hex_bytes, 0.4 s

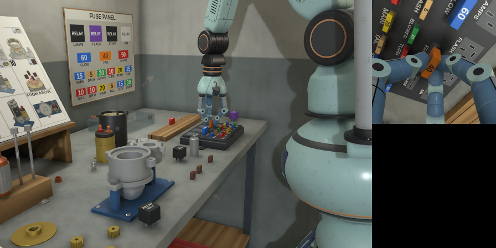R 82 269 1061, -1 100 1, -90 -1 43, 2, tips 0 -13 145, 5 5 146, -4 5 146. Base. Camera 329, 0 26 97, 100 0 0

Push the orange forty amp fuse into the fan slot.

7FC80888C800800800A9D800800800800800800800800800800800800
